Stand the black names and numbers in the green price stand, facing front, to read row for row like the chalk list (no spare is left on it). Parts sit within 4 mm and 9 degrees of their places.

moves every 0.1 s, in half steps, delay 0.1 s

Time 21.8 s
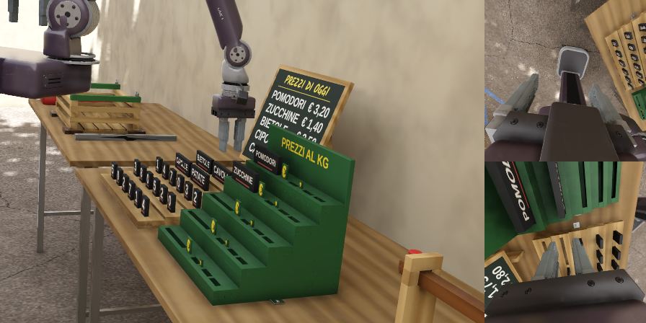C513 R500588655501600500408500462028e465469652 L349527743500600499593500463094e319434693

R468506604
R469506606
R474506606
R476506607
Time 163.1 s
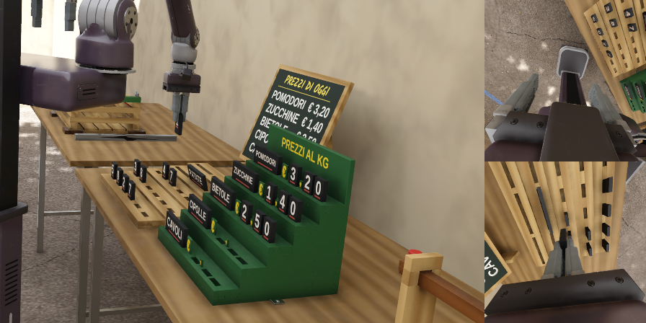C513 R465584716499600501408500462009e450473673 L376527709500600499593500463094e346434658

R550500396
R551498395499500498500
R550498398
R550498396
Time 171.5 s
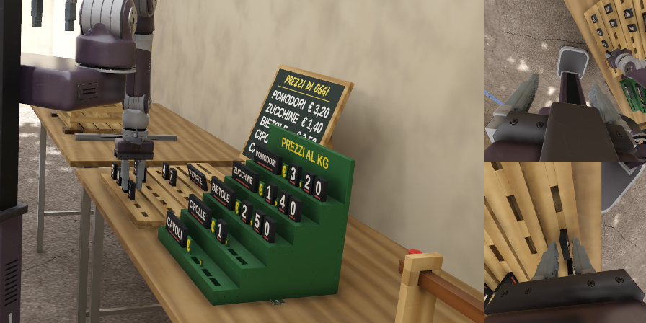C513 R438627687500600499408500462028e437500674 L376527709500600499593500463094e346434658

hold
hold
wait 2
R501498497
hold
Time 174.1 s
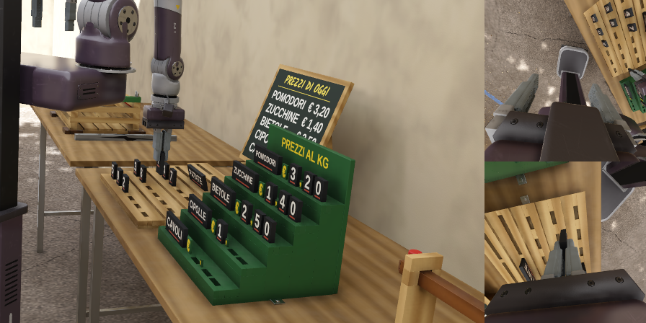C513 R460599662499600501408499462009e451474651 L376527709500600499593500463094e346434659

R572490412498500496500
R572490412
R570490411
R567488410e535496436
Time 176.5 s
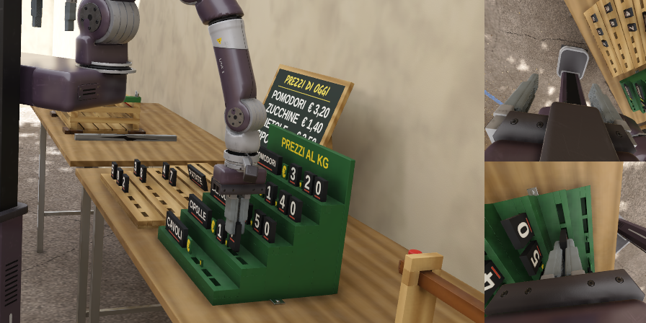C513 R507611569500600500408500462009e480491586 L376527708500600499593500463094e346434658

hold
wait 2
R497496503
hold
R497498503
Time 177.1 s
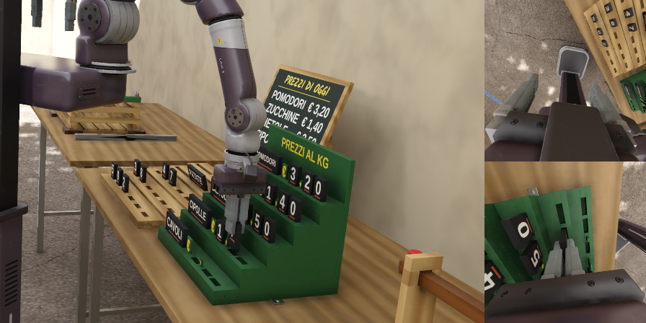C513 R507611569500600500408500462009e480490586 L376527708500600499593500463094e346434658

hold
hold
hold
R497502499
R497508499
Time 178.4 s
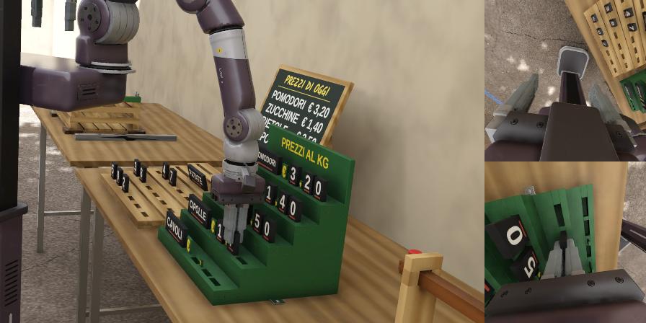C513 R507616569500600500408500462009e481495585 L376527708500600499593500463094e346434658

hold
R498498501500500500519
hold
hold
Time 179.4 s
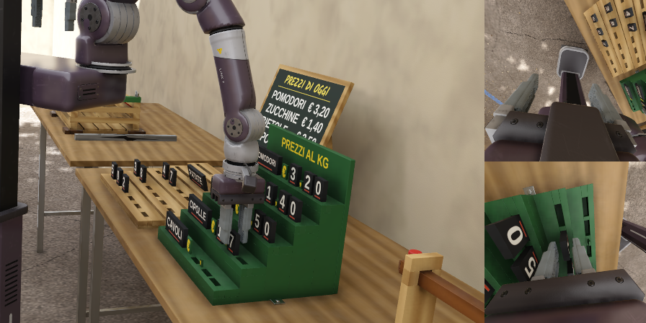C513 R507615570500600501408500462028e481495586 L376527708500600499593500463094e346434658

R489454520
R480464544
R470478570
R461490592
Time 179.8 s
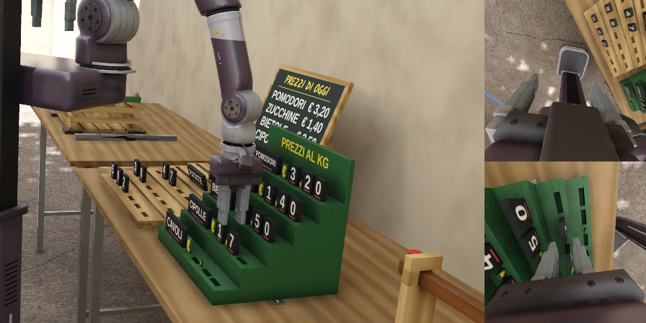C513 R504607576500600500408500462028e479486589 L376527708500600500593500463094e346434658

R457498603
R457500605500500500500
R455502604e489490564
R452504603e488494567
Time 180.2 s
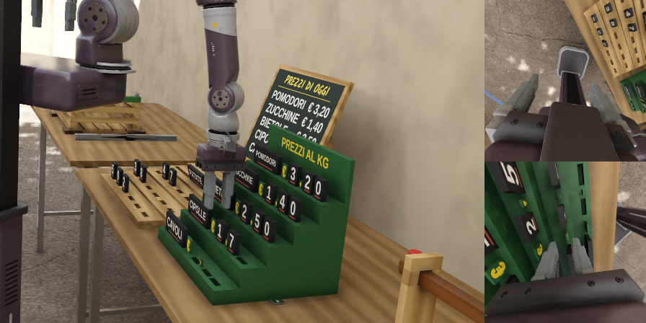C513 R496606598500600499408500461028e477481602 L377527708500600499593500463094e346434658

R454506602e487500569
R454506602e476502572 Le500498500
R450506602e477502574
R450504602e490498579 Le501498502
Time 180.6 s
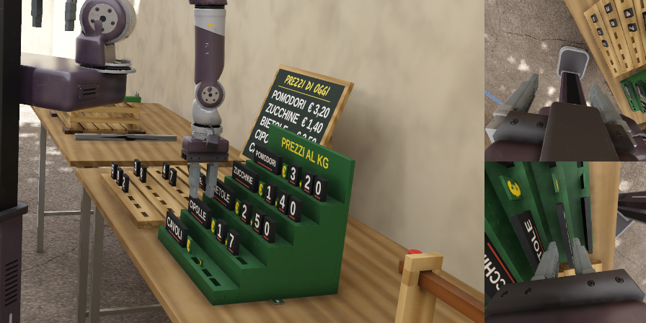C513 R486607619500600499408500461028e473481617 L376527708500600500593500463094e346434658

R447504601e488500585
R446504599e468502585
R448502598e442504577
R445502602503500501500e432506568
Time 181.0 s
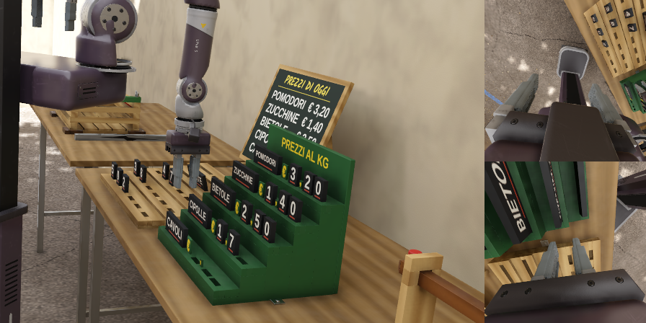C513 R475609640500600498408500461028e472481637 L377527708500600499593500463094e346433659

R444500600e438504566
R443500598e438504561 Le500502500
R444500600e430506549
R444500600e431506542
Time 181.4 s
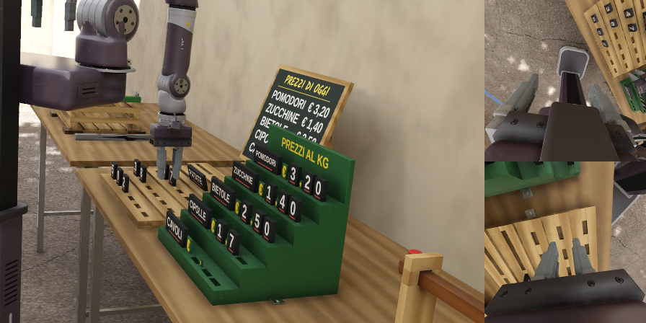C513 R463610661501600499408500461028e461482655 L376527709500600499593500463094e346433659

R443500598e432510535 Le500498500
R443500598502500499500
R438500596
R435502595
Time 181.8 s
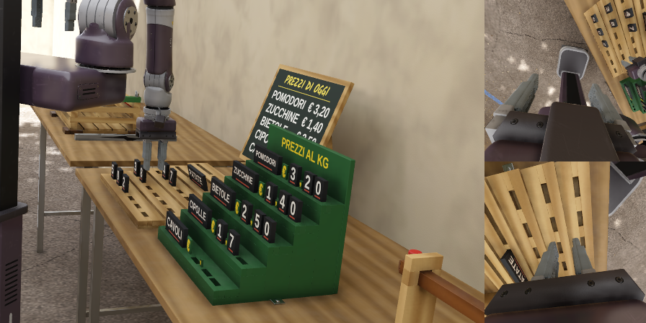C513 R451610682501600499408500461028e447484665 L376527709500600499593500463094e346434658

R437502594
R439502593
R438502596
R439504593
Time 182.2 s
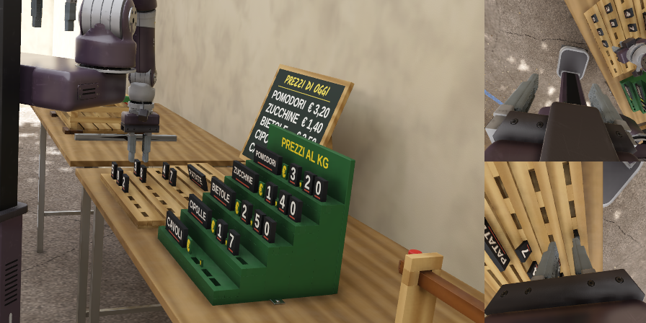C513 R438611702501600499408501461028e436488674 L376527709500600499593500463094e346434658

R439506593
R439508593
R441516593
R443528587
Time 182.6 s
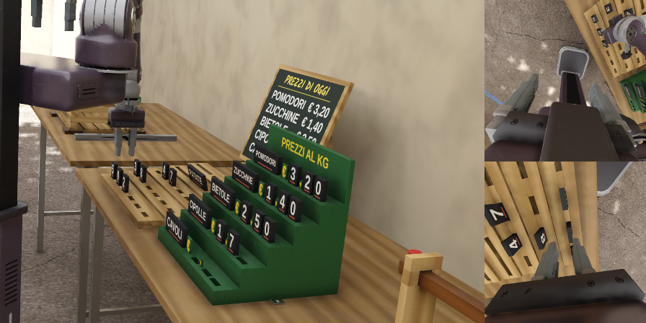C513 R426613723501600499408501462028e428496682 L376527709500600499593500463094e346434658

R456544568
R472558541
R489554518503500503500
R498542505
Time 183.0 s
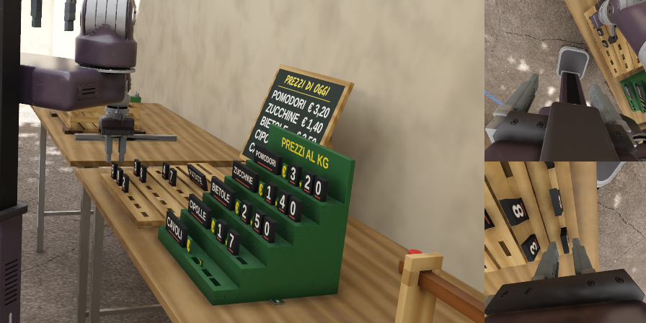C513 R418623735501600499408500462028e423512689 L376527709500600499593500463094e346434658

R501524502
hold
hold
R501498497500500500500
hold
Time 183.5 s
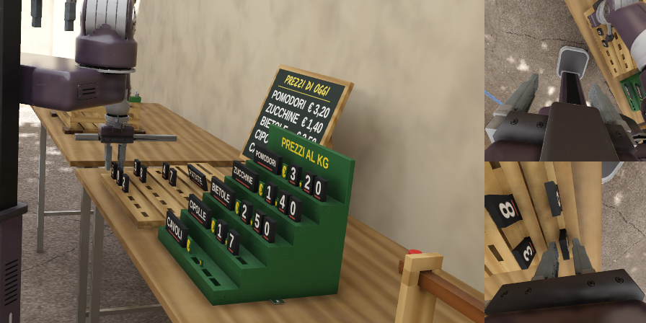C513 R418628736500600500408500461028e423517690 L376527709500600499593500463094e346434658

hold
R502500495
R503500492500500500472
R502498495
hold
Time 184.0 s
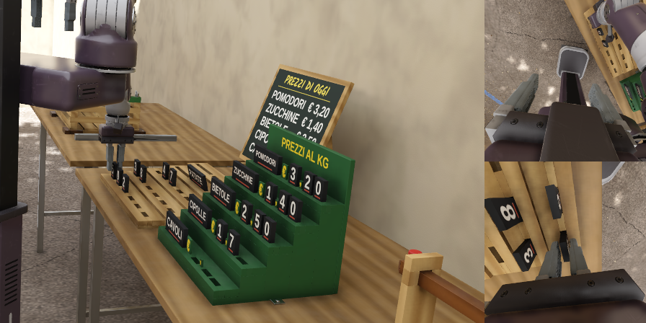C513 R418628735500600500408500461009e423517689 L376527709500600499593500463094e346434658

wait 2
R501496497
R501492497
R501470497
R500442496
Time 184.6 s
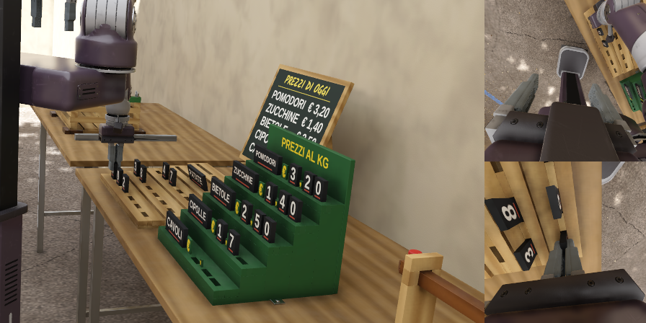C513 R418627735500600500408500461009e423517689 L376527709500600499593500463094e346434658

R504416494
R508398488
R519394474
R535402460
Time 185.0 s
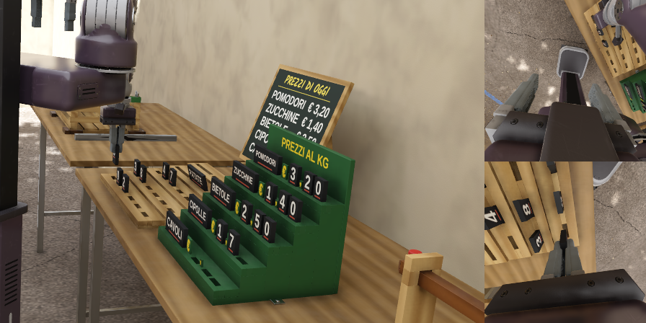C513 R419611734500600501408500461009e424501687 L376527709500600499593500463094e346434658

R552432441
R567464426
R575484418
R578490414
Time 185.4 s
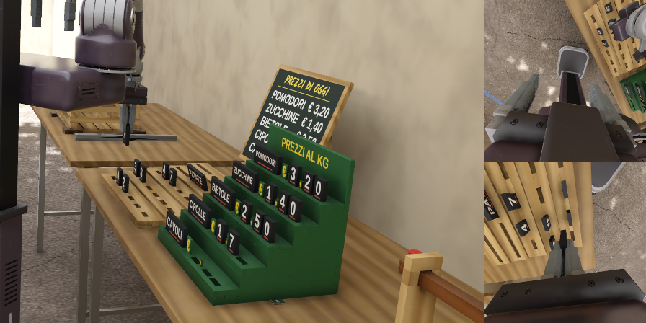C513 R429596723500600501408500462009e430483678 L376527709500600499593500463094e346434658

R577492413e543472454 Le500498500
R577492413
R577492413
R577494413
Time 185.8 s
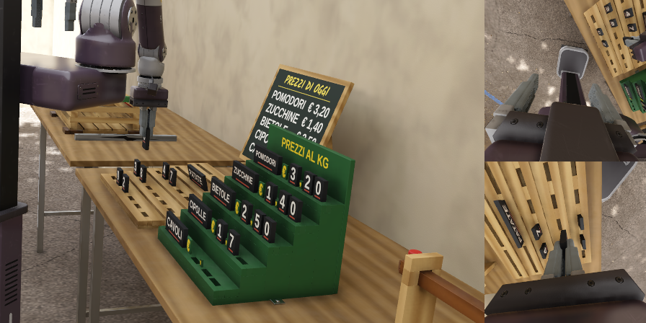C513 R445594705499600501408499461009e439476668 L376527709500600499593500463094e346433659

R577494413
R576492415
R578492414
R575492413498500496500
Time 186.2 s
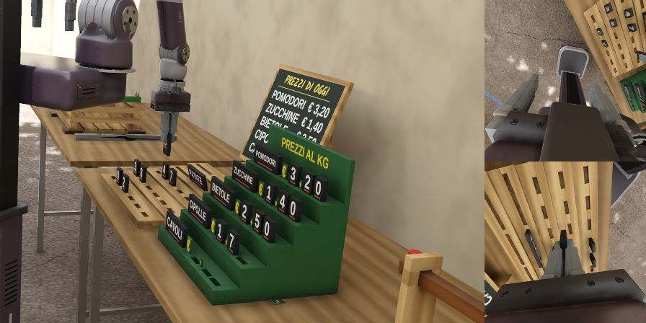C513 R462592687499600501408499461009e449471658 L376527709500600499593500463094e346433659

R575492413
R576490415
R575490413
R571492411
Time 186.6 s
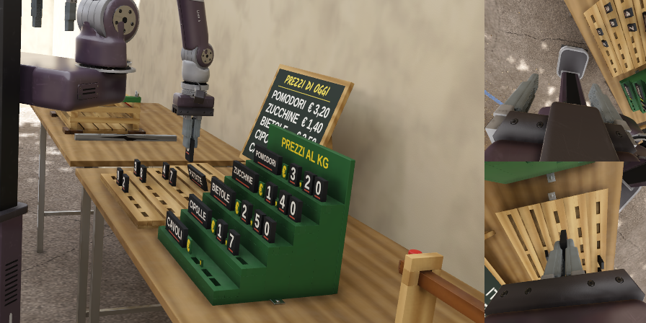C513 R478591668499600501408500462009e459469648 L376527709500600499593500463094e346433659

R568492408
R565490405
R558490401
R553490399
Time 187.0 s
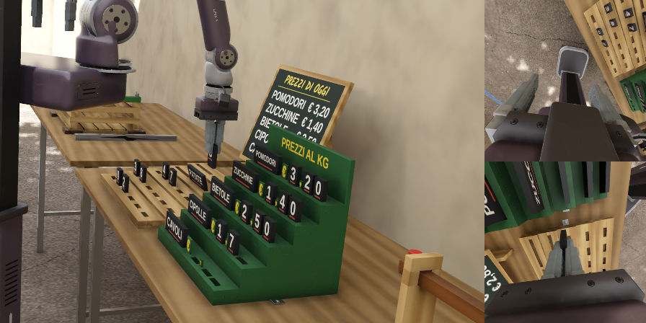C513 R493589649499600501408500462009e467467636 L376527709500600499593500463094e346433659

R550490396
R543490395e513504441 Le500498500
R536490391
R529490390
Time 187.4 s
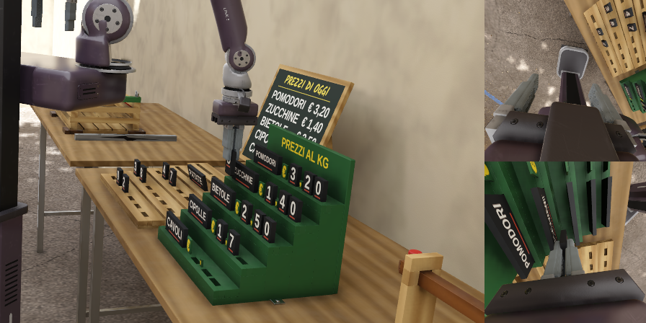C513 R503587627499600502408500462009e471467623 L376527708500600499593500463094e346433659

R524490388
R520492388
R513492389
R509490388
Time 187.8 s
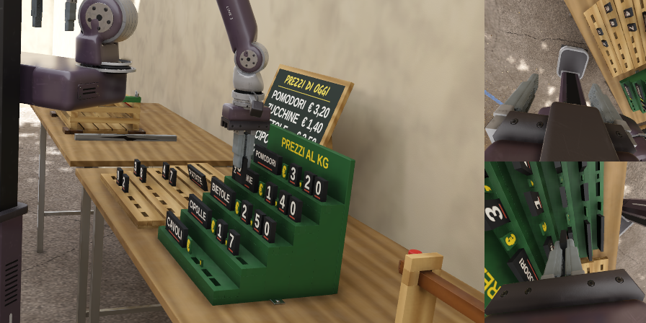C513 R509585604500600502408500462009e473468610 L376527708500600499593500463094e346433659

R508490387
R504492388
R505498390
R504508393
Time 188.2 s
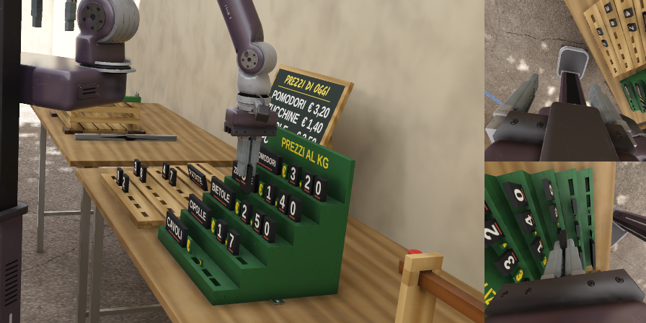C513 R511584580500600502408500462009e473470597 L376527708500600499593500463094e346433659

R504540412
R502576437
R501594464
R501594482
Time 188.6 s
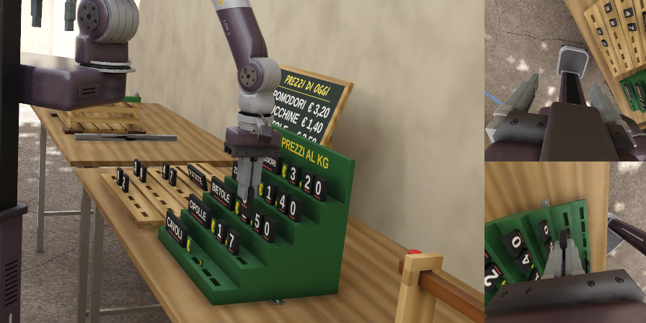C513 R512593561499600502408500462009e477480585 L376527708500600499593500463094e346433659

R499574494
R497548499
R496524502497500499500
R496508502
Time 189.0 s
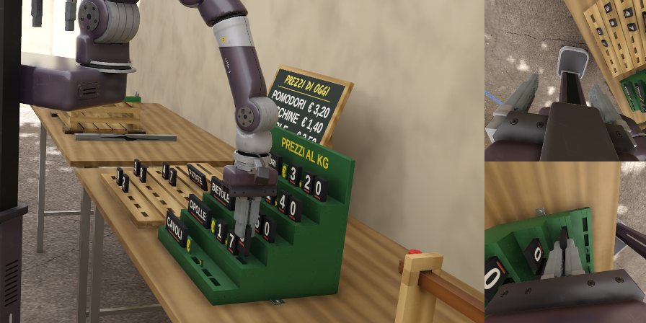C513 R512609559500600501408500462009e481492581 L377527708500600499593500463094e346433659

hold
hold
hold
R499502503
R498506501
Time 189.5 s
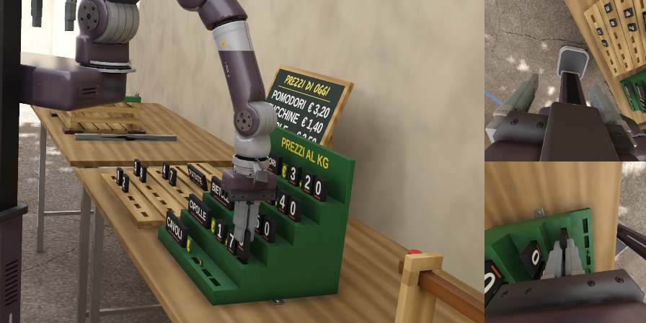C513 R512611559500600500408500462009e481493581 L376527708500600499593500463094e346433659

R498508501
R498510501
R498510501
R498510501
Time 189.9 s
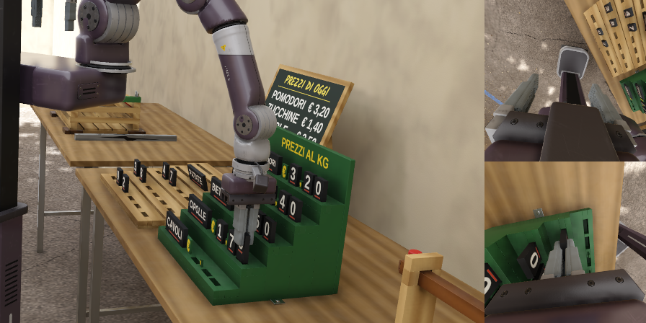C513 R511613559500600500408500462009e482495580 L376527708500600499593500463094e346433659

R499510503
R499508503
R498506501
R498504501
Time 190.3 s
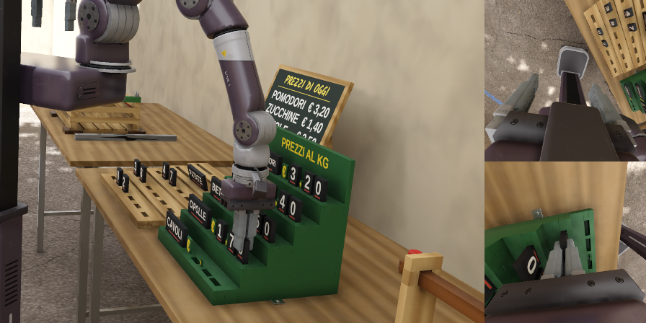C513 R512615559500600500408500462009e482497580 L376527708500600499593500463094e346433659

hold
hold
R498498501499500498519
hold
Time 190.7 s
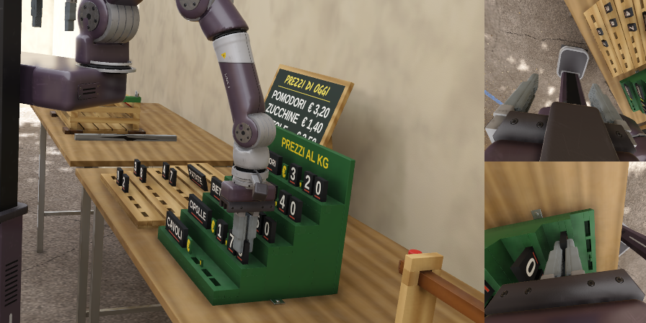C513 R512616559500600500408500462009e483498580 L376527708500600499593500463094e346433659

R498498501500500500500
hold
hold
R499496503
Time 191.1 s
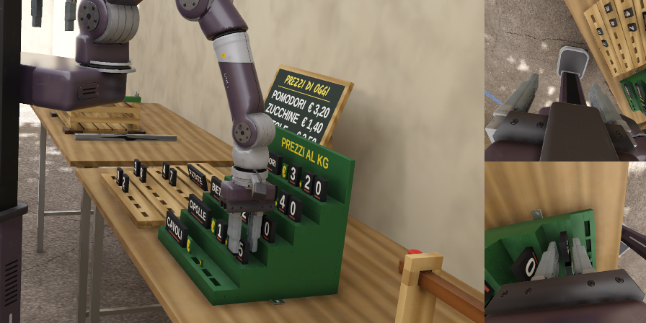C513 R511616559500600500408500462028e482498580 L376527708500600499593500463094e346433659

R499494503
R498476501
R498450501
R495426513
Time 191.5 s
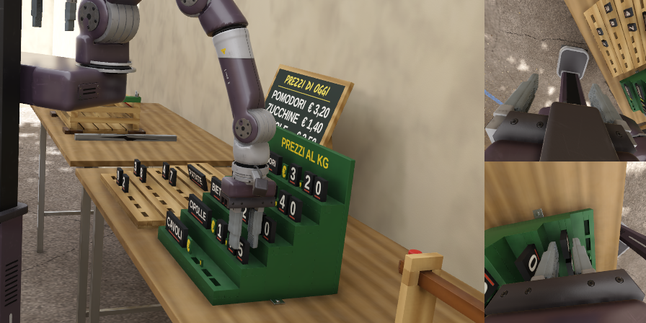C513 R512613559500600500408500462028e482496580 L377527708500600499593500463094e346433659

R490410531
R486416557
R480442582e476442555
R477466598e477458561
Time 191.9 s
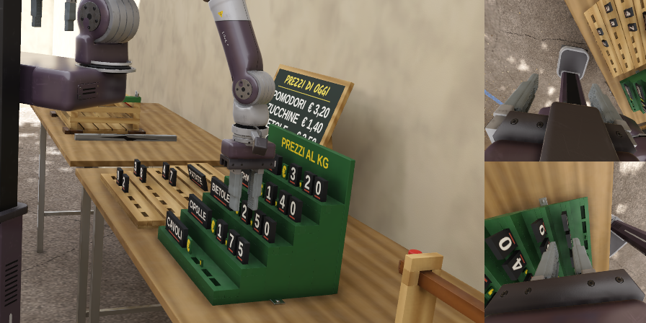C513 R510596567501600499408500462028e478480587 L376527708500600500593500463094e346433659

R475486606
R473498609
R470506608
R465508606
